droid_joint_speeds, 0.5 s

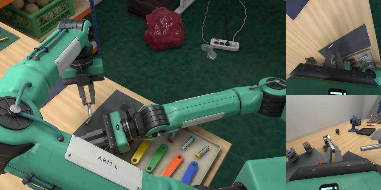R joints 77 -24 -90 77 -114 11 10, 341 501 50, -15 98 -14, 99 15 1, 12. L joints -19 128 11 101 129 -88 19, 468 480 81, -27 -2 -96, 6 -100 0, 14. Torso joints 409. Camera -81 383 740, 64 -7 -77, -12 -99 0

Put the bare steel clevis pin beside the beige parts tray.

[0.00, 0.00, 0.00, 0.00, 0.00, 0.00, 0.00, 0.92, -0.50, 0.19, 0.56, -0.02, -0.06, 0.11, 0.00, 0.91, 0.000]
